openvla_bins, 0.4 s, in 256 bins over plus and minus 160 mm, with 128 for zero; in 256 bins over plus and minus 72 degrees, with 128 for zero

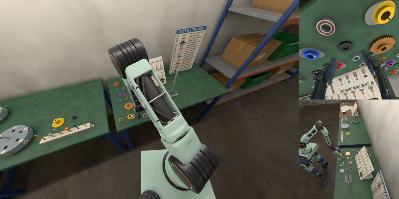R -81 61 886, -8 7 99, -99 12 -9, 68. Base. Camera 803, 0 -63 -78

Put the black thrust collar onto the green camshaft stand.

131 131 144 128 128 128 125 128 128 128
